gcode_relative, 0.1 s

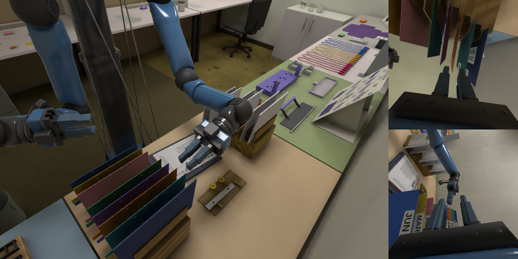R 385 -266 270, 54 84 0, 0 0 100, 32. L 629 -126 224, 1 -97 -26, 100 2 -5, 20. Base. Camera 869 -364 656, -50 53 -68, 70 72 5

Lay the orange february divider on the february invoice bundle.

T2 G91 G1 X0.4 Y-5.7 Z-1.2
